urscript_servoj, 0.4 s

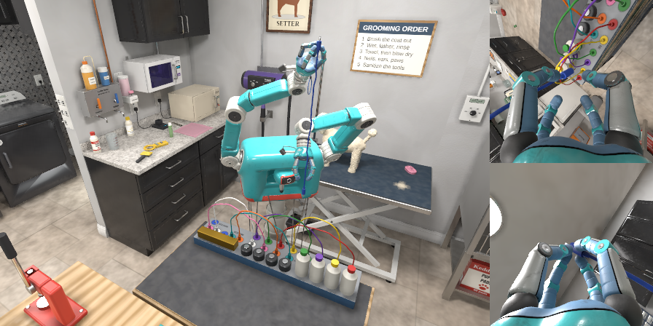R joints 159 33 -99 60 24 -53 -39, 414 2 1802, 67 7 74, 44 76 -48, 10, tips 0 -6 120, 15 0 122, 0 17 122, -8 0 123. L joints 144 45 -91 105 -72 72 -56, 395 10 1290, 59 -11 -80, -69 -58 -43, 44, tips 0 29 123, 29 0 123, 0 -29 123, -29 0 123. Torso joints 468. Base. Camera 1381 -332 1923, -87 9 -48, 11 99 -1
servoj([2.7719, 0.5775, -1.7236, 1.0482, 0.4247, -0.9227, -0.6733]) # right
rq_move(235) # right
set_thumb([0.000, -0.006, 0.120]) # right
set_index([0.015, 0.000, 0.122]) # right
set_middle([0.000, 0.017, 0.122]) # right
set_ring([-0.008, 0.000, 0.123]) # right
servoj([2.5186, 0.7858, -1.5944, 1.8397, -1.2582, 1.2648, -0.9808]) # left
rq_move(166) # left
set_thumb([0.000, 0.029, 0.123]) # left
set_index([0.029, 0.000, 0.123]) # left
set_middle([0.000, -0.029, 0.123]) # left
set_ring([-0.029, 0.000, 0.123]) # left
set_torso([0.468])
set_base([0.000, 0.000, 0.0000])

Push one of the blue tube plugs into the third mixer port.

rq_move(244) # right
set_index([0.012, 0.000, 0.121]) # right
set_middle([0.000, 0.013, 0.121]) # right
set_ring([-0.003, 0.000, 0.121]) # right
servoj([2.4521, 0.7536, -1.6332, 1.8462, -1.3417, 1.2036, -0.9533]) # left
rq_move(165) # left
